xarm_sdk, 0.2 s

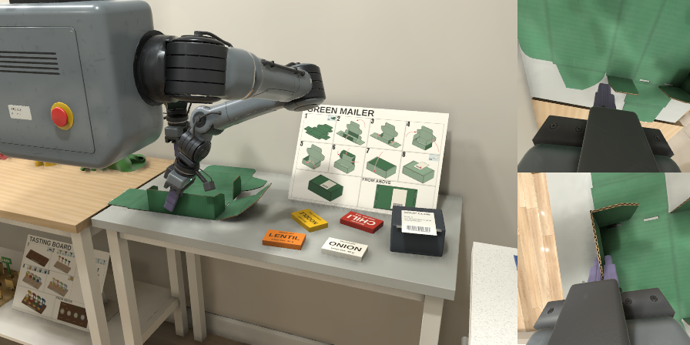R 363 56 31, -2 44 -90, 100 5 0, 7. L 570 139 85, -1 0 -100, -100 -4 1, 0. Base. Camera -689 -658 616, 86 36 -37, 37 -93 -3
right.set_servo_cartesian([362.6, 55.7, 31.4, 179.9, -26.3, 92.7])
right.set_gripper_position(62)
left.set_servo_cartesian([570.0, 139.1, 84.5, 179.4, 0.1, -87.5])
left.set_gripper_position(0)
base.move(0.0, 0.0, 0.0)

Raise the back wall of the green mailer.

right.set_servo_cartesian([364.4, 54.9, 31.2, 179.8, -26.3, 92.3])
right.set_gripper_position(0)
left.set_servo_cartesian([577.1, 138.5, 44.5, 179.8, 0.1, -87.4])
base.move(0.1, 0.1, 0.0)
